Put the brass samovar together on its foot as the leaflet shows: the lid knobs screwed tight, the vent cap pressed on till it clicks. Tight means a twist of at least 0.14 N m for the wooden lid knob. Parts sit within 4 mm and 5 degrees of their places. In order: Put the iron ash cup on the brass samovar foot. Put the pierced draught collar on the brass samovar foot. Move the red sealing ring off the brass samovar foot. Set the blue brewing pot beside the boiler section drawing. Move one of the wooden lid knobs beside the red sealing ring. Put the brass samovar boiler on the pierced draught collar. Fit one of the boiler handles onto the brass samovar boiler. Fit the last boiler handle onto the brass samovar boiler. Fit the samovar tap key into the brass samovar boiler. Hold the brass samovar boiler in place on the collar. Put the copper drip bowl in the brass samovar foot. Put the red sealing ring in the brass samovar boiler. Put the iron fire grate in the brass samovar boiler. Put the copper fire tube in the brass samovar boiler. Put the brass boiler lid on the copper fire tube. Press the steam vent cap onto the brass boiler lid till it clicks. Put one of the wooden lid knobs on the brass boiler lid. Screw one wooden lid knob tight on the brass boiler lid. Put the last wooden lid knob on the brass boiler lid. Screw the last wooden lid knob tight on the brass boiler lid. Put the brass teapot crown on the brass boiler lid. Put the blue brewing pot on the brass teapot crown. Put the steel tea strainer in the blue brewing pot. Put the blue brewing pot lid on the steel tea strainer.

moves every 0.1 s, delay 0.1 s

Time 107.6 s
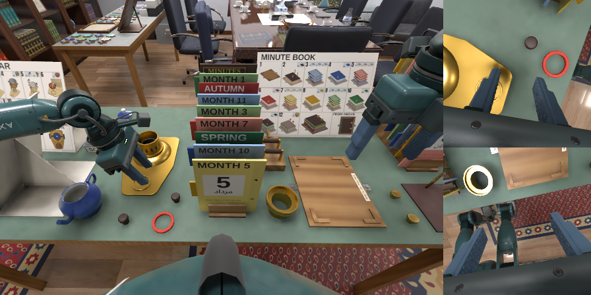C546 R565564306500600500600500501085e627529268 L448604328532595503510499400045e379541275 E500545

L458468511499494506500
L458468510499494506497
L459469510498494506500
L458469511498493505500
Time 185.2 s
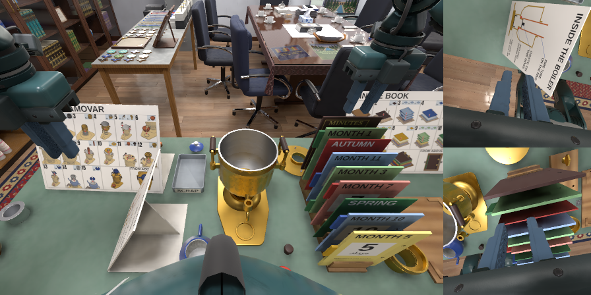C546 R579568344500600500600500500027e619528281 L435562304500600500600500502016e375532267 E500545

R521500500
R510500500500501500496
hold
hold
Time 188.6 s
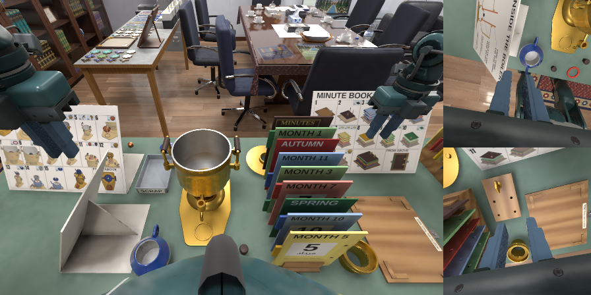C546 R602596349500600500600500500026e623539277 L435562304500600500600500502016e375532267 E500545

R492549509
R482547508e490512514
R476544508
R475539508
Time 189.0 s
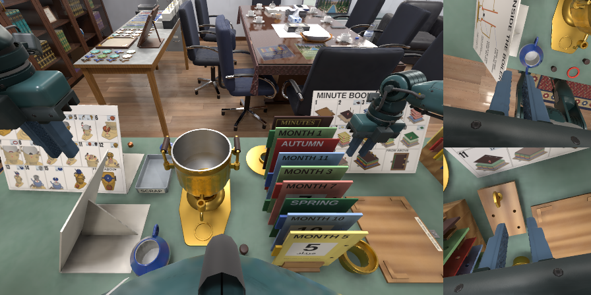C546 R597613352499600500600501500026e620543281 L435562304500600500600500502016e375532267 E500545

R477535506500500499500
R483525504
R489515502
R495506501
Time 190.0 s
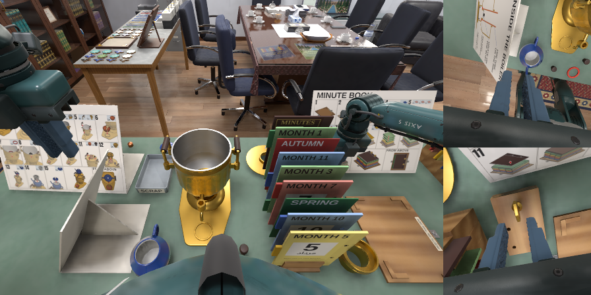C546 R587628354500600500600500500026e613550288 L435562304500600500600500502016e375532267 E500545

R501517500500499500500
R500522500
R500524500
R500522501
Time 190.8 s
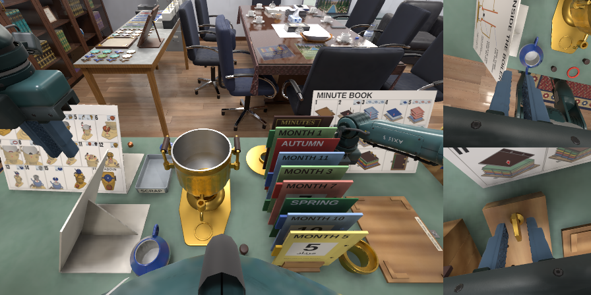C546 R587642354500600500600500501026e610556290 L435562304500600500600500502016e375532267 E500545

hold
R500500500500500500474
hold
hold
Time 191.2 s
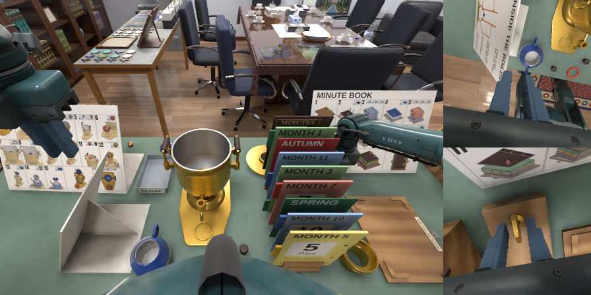C546 R587642354500600500600500501016e610557290 L435562304500600500600500502016e375532267 E500545

hold
hold
hold
R500499500
R500493500
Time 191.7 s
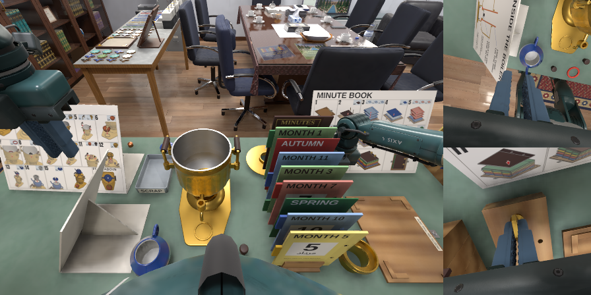C546 R587642354500600500600500501005e610557290 L435562304500600500600500502016e375532267 E500545

R501486500
R500477500
R500471500
R500473500
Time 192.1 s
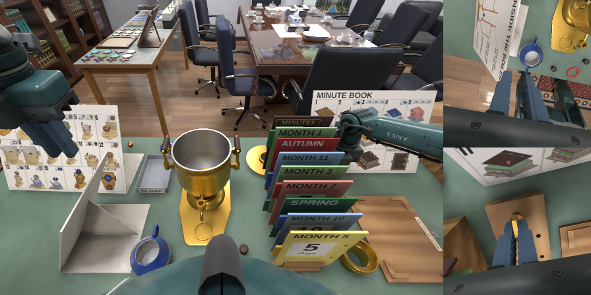C546 R587635354500600500600500501005e612553288 L435562304500600500600500502016e375532267 E500545

R500481500
R500491500
hold
hold
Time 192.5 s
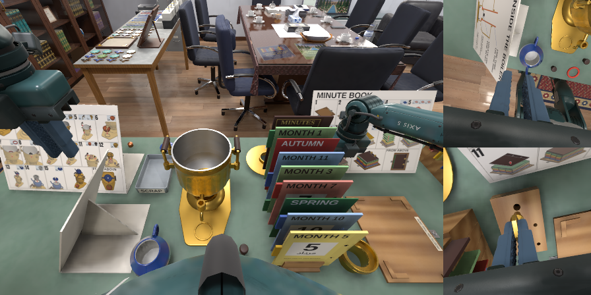C546 R587628354500600500600500501005e613551288 L435562304500600500600500502016e375532267 E500545

R502494498500502500500
R505487495500505500500
R511474491500510500500
R514464487500514501500
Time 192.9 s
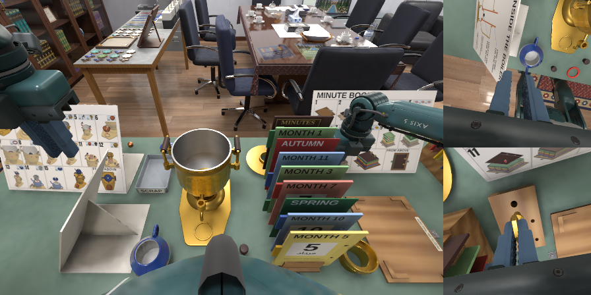C546 R589624353500600500600500496005e615549286 L435562304500600500600500502016e375532267 E500545

R516457484500517501500
R515454482500518500500
R510452479500518500500
R501453476499517500500e512483479
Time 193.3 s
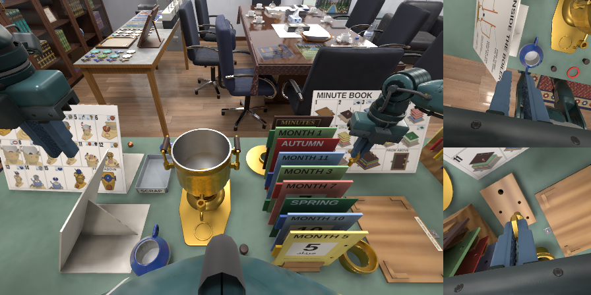C546 R595606346500600501596500471005e622543278 L435562304500600500600500502016e375532267 E500545

R490455473499516500500e510485482
R480458471499514500500e507488486
R473463470499511500500e505489489
R469465470499509500500
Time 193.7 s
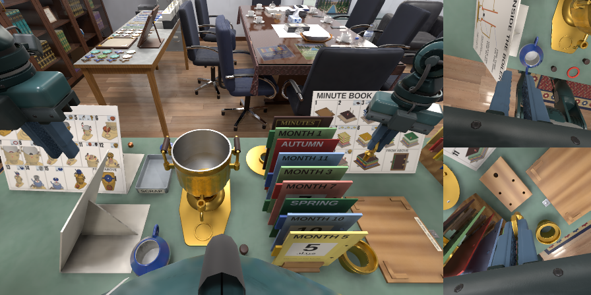C546 R589585333500600501586500449005e628536269 L435562304500600500600500502016e375532267 E500545

R467466471499509500500
R467466471499510501500
R467466471499509501500
R466466470500509500500
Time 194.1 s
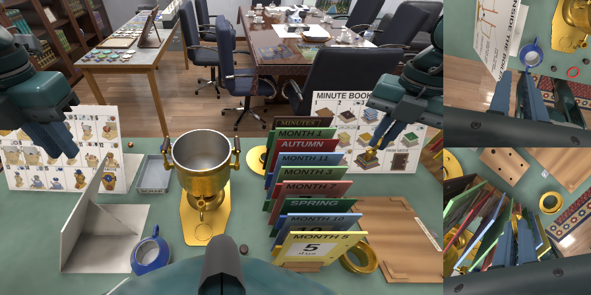C546 R577573321500600500579500438005e628533268 L435562304500600500600500502016e375532267 E500545

R463468471500510500500
R461472473499511500500
R455482479499512501500e483479521
R449493485499514501500
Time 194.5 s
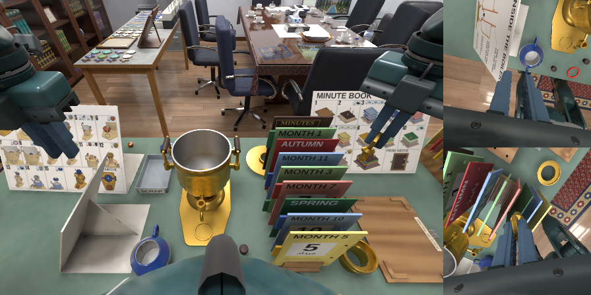C546 R562560309501600501568500427005e625527272 L435562304500600500600500502016e375532267 E500545

R447506493499515501500
R447517500500515501500
R448524504500514501500
R449525505500514501500
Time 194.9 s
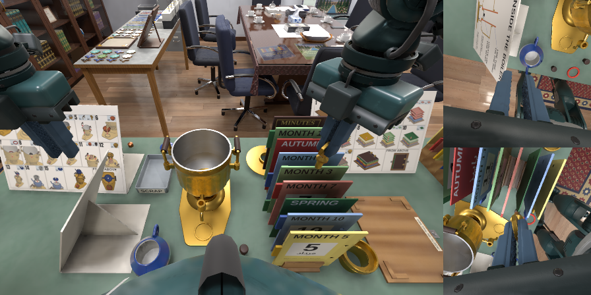C546 R541564306500600500551500414005e614520284 L435562304500600500600500502016e375532267 E500545

R449526506500514501500e460498532
R449526507500514501500e459498529
R451527507500514501500
R452530507500513501500
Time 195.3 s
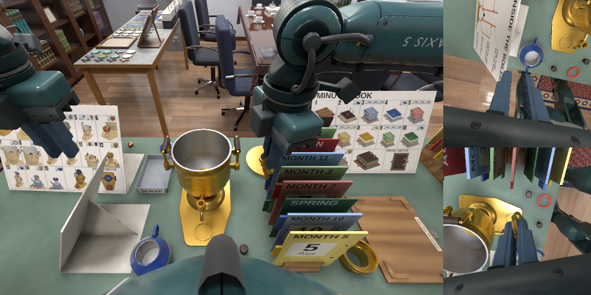C546 R517576309500600500529500404005e592520301 L435562304500600500600500502016e375532267 E500545

R454533507500512501500
R456536508501511501500
R459539508501510502500
R461541508501510502500
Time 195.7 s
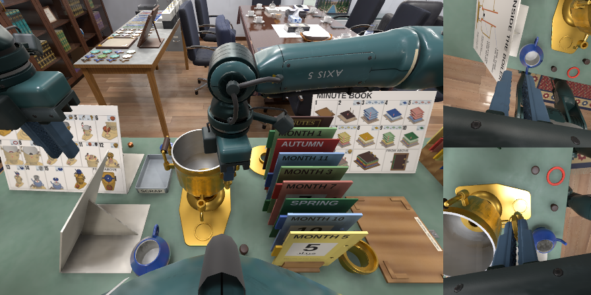C546 R499591311499600500513500401005e574526308 L435562304500600500600500502016e375532267 E500545

R465540508501509501500
R470536507500507501500
R481528505500504501500
R492520502
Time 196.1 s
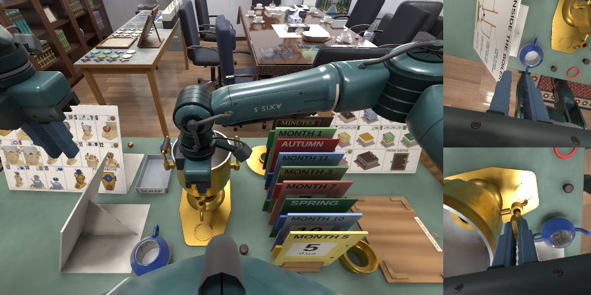C546 R487605314498600500502500400005e562535311 L435562304500600500600500502016e375532267 E500545

R498511500
hold
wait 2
R499501500
R499502501
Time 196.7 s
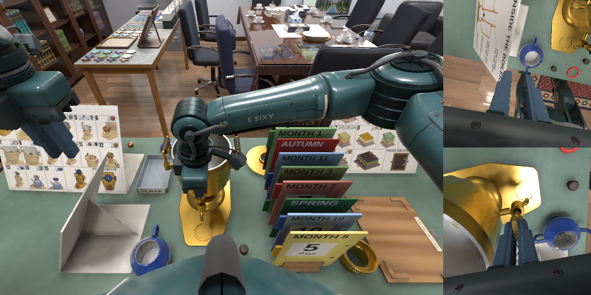C546 R487608314497600500502500400005e561536311 L435562304500600500600500502016e375532267 E500545

R499503501
R499503500
R499503500501500499500
R500503500
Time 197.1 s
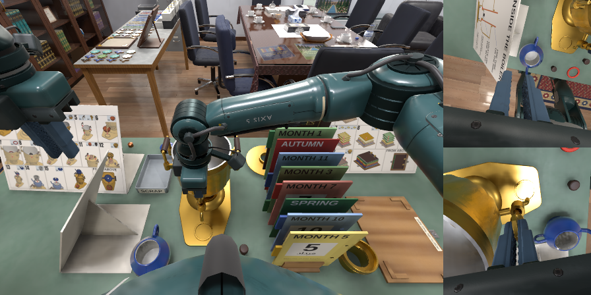C546 R486609314497600500502500400005e560537311 L435562304500600500600500502016e375532267 E500545

R500503500
R500505500
R500507501
R500507501
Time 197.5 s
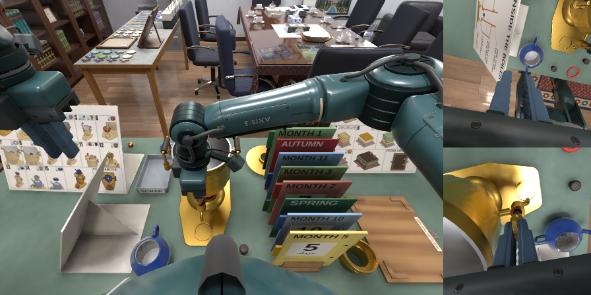C546 R486610314498600501502501400005e560537311 L435562304500600500600500502016e375532267 E500545

hold
hold
hold
hold
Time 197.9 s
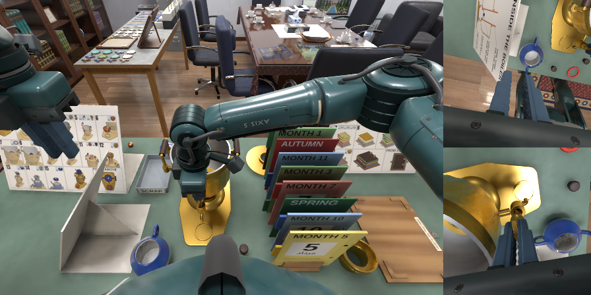C546 R486611314498600500502500400005e560538312 L435562304500600500600500502016e375532267 E500545

R501501503
R501500503
R500499503
R500499502
R500499501
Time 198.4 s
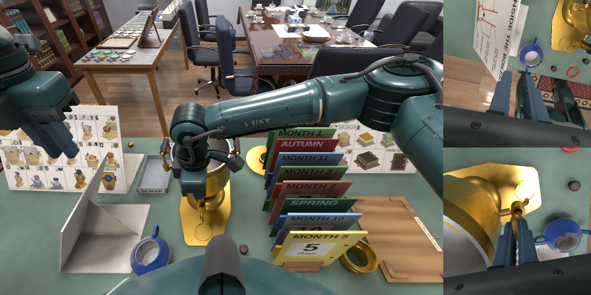C546 R486610314498600500502500400005e560537311 L435562304500600500600500502016e375532267 E500545

hold
hold
R500502500500500503500
R500502500500500506500
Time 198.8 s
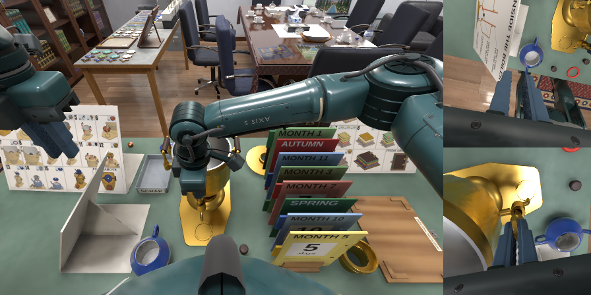C546 R486610314498600501502501400005e560537311 L435562304500600500600500502016e375532267 E500545

R499502500500500510500
R499502500500500512500
R499502501500500510500
R499502501500500507500
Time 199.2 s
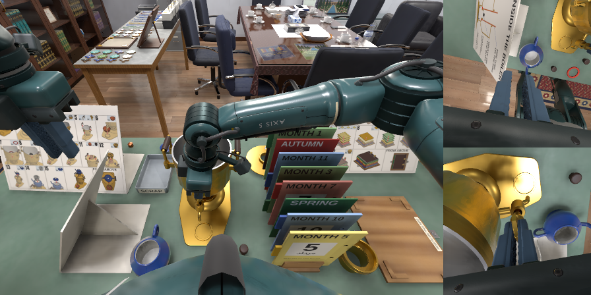C546 R486610314486599501502501400005e567539311 L435562304500600500600500502016e375532267 E500545

R499503501500500504500
R499504501
R499506501
R499508501
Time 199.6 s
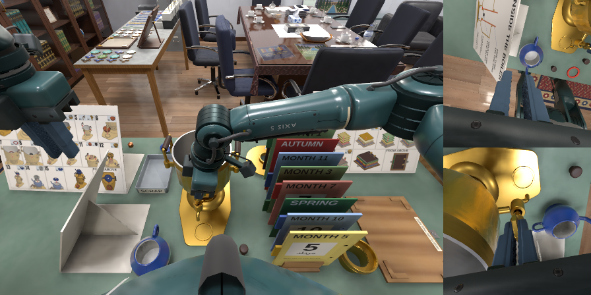C546 R486610314479598501502501400005e570541311 L435562304500600500600500502016e375532267 E500545

R500509501
R501508502
hold
R501506504
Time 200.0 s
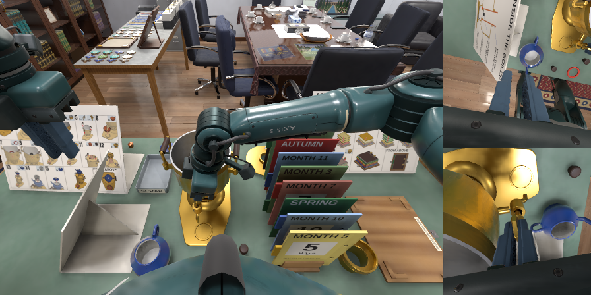C546 R485611314478598500502500400005e570542311 L435562304500600500600500502016e375532267 E500545

hold
hold
hold
R501502504
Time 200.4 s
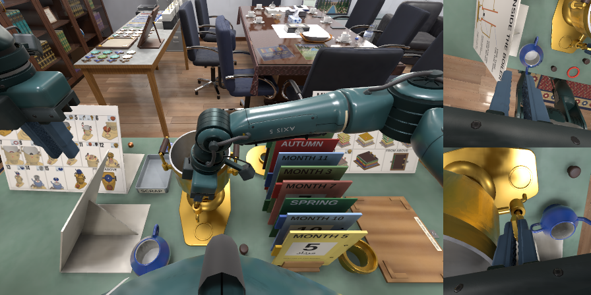C546 R485612313478598499502500400005e570542311 L435562304500600500600500502016e375532267 E500545

R500497500e499493501
R500495501e500494500
R500495500
hold
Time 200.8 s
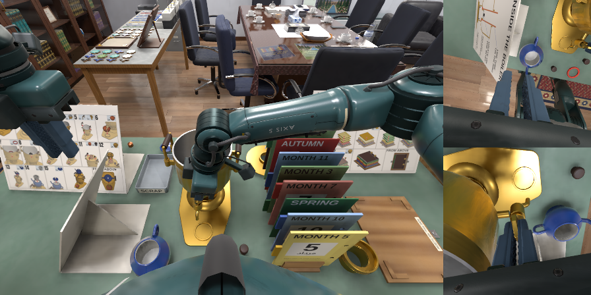C546 R486612314479598501502501400005e570541311 L435562304500600500600500502016e375532267 E500545

hold
R500500500
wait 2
R499500499500500502500
R499500498501500503500
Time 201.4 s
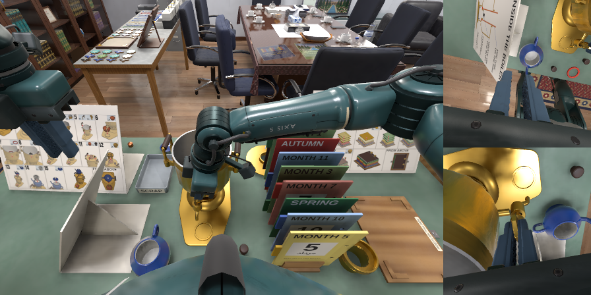C546 R485611314479598501502501400005e570540311 L435562304500600500600500502016e375532267 E500545

R499502499
R499504499500500501500
hold
hold
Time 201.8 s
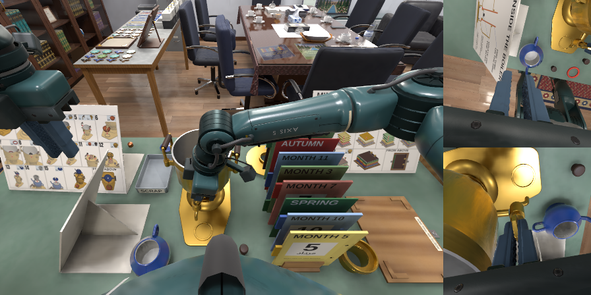C546 R485612314476597502501502400005e571541310 L435562304500600500600500502016e375532267 E500545

hold
R500503500
R500505500
R500507499
R500510500
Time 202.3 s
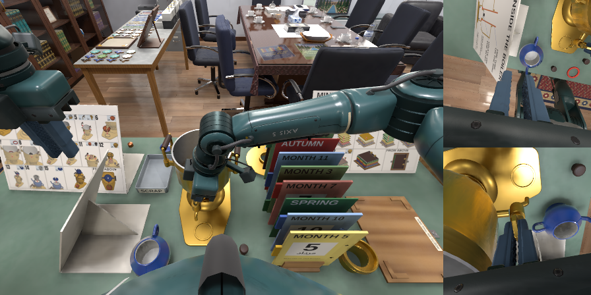C546 R485613314476597501502502400005e571542310 L435562304500600500600500502016e375532267 E500545

R501510501
R501509503
hold
hold
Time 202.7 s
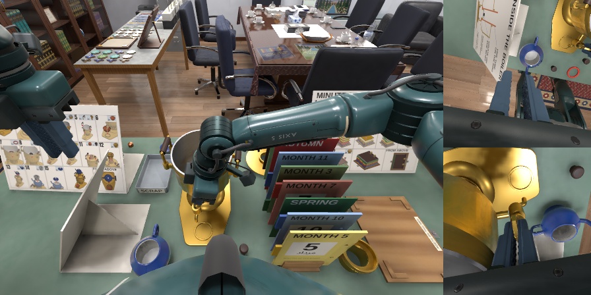C546 R485615313476597500502500400005e571543311 L435562304500600500600500502016e375532267 E500545

hold
R500502505
R500500505
R500498505
R500497504
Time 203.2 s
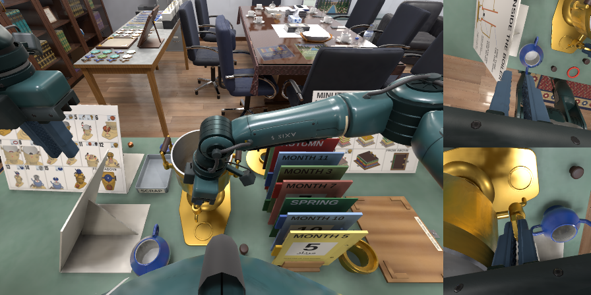C546 R485614313476597500502501400005e571543311 L435562304500600500600500502016e375532267 E500545

hold
hold
hold
R499502502
R498502503
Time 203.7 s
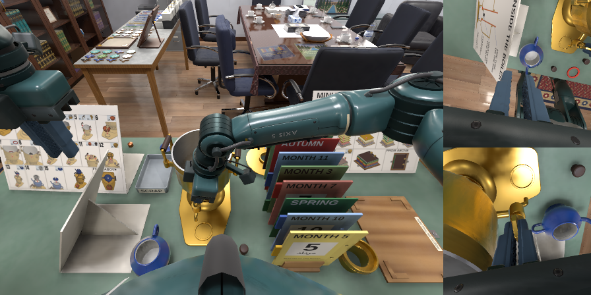C546 R485613313476597501502502400005e571543310 L435562304500600500600500502016e375532267 E500545

R499503503
R499505503
R500507503
R500508503
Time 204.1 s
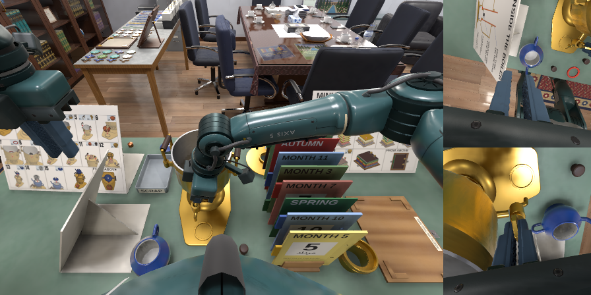C546 R485614314476597501502501400005e570543311 L435562304500600500600500502016e375532267 E500545

R500509503
R500509504
hold
R500507505
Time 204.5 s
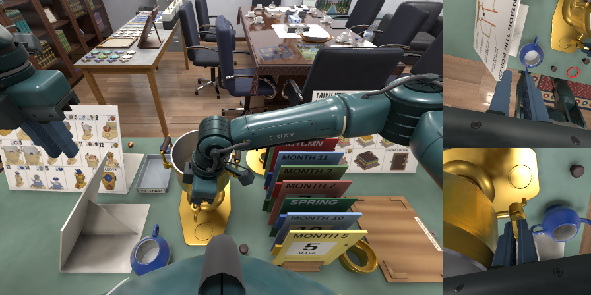C546 R485615313476597500502500400005e570544311 L435562304500600500600500502016e375532267 E500545

hold
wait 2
R500504506
R500502506
R500500506
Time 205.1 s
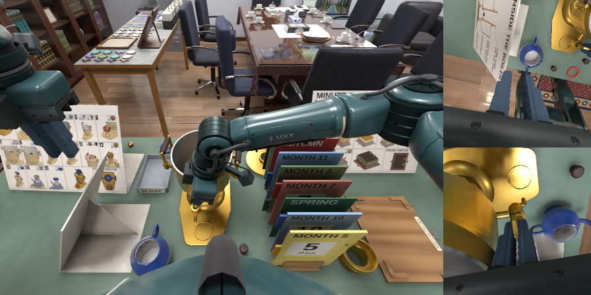C546 R485615313476597500502500400005e570544311 L435562304500600500600500502016e375532267 E500545

R500498506502501501500
hold
hold
hold
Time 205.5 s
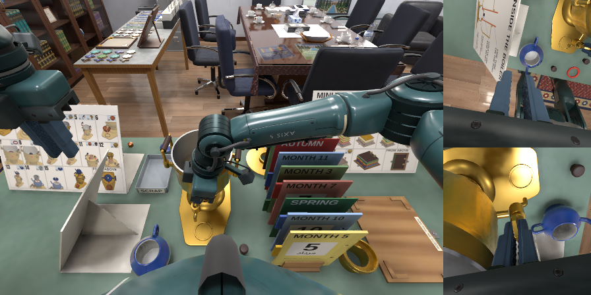C546 R485614313476597500502501400005e570543311 L435562304500600500600500502016e375532267 E500545

hold
R500502504501501498500
R501502505501501496500
R501503506502501494500
R502503507502501494500
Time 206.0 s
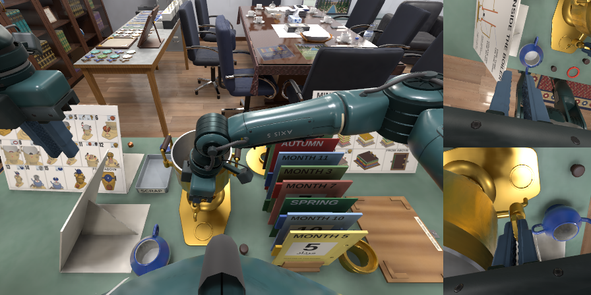C546 R484614314479598500501501400005e569542311 L435562304500600500600500502016e375532267 E500545

R502505507
R503507506
R502508504
R502509505502500499500
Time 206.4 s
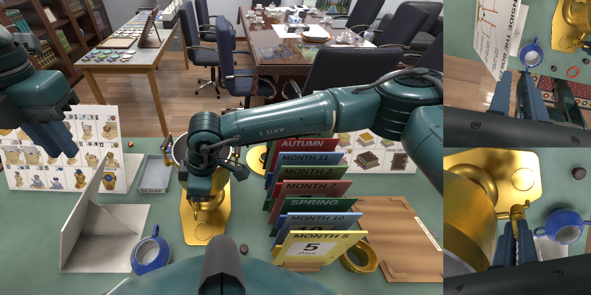C546 R484614314483599501501501400005e566542311 L435562304500600500600500502016e375532267 E500545

R502509506
R502510506
hold
hold
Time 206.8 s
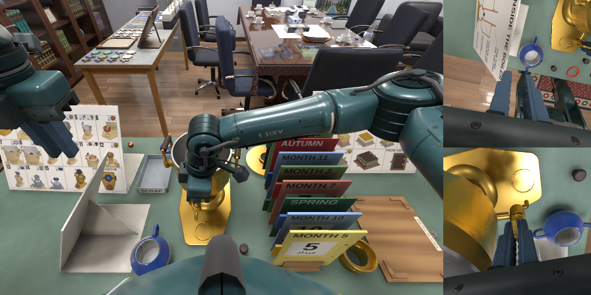C546 R484615314484599501502501400005e566542312 L435562304500600500600500502016e375532267 E500545

hold
R502506507
R502503507
R502501507
R502499507
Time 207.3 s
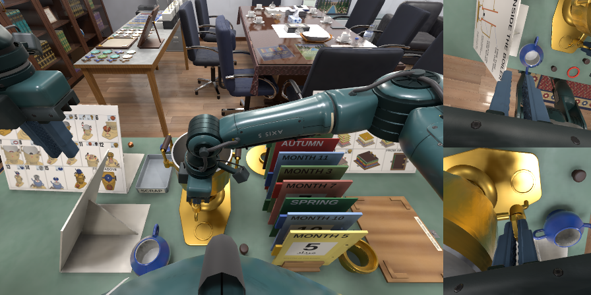C546 R484615314484599501502501400005e566542311 L435562304500600500600500502016e375532267 E500545

hold
hold
hold
R503503503
hold
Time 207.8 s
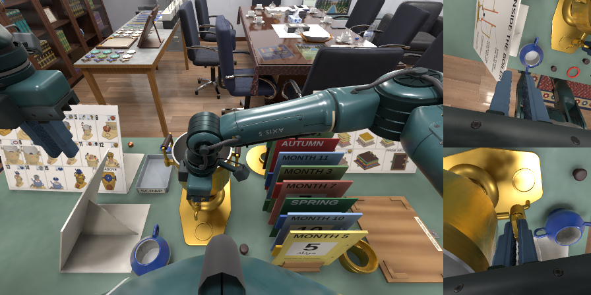C546 R484614314484599501502502400005e566542311 L435562304500600500600500502016e375532267 E500545

R503504503
R502505503
R502507503
R502508503
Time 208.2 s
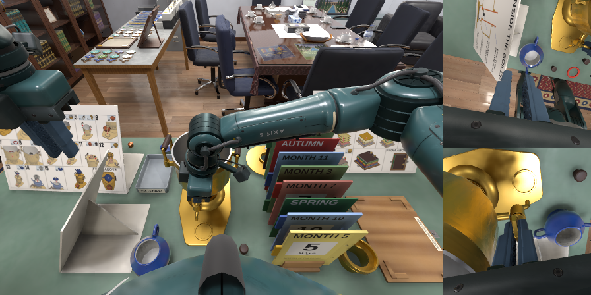C546 R485614314484599502502502400005e566542311 L435562304500600500600500502016e375532267 E500545

R502509504
R502510504
hold
hold
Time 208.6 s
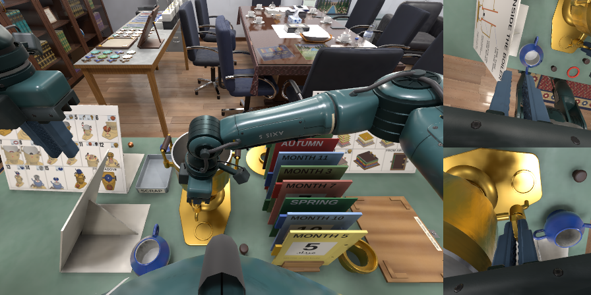C546 R485615314484599502502502400005e566542312 L435562304500600500600500502016e375532267 E500545

hold
R502507506501501500500
hold
R502505506
R502503506
R502501506
R502500506
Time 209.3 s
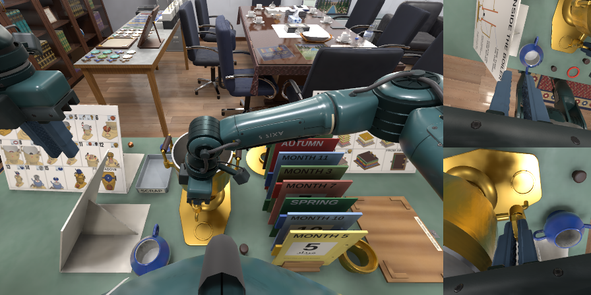C546 R485615314484599501501502400005e566542311 L435562304500600500600500502016e375532267 E500545

hold
hold
R502502504
hold
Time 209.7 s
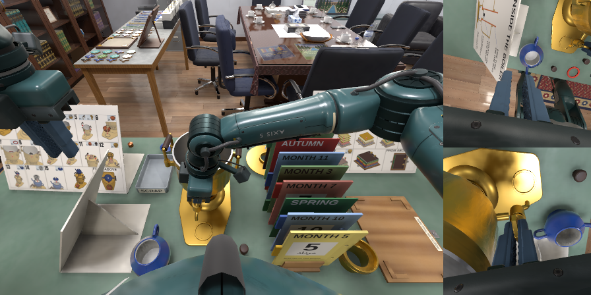C546 R485615314484599501501502400005e566542311 L435562304500600500600500502016e375532267 E500545

hold
hold
R503503504
R504503505
R504504505
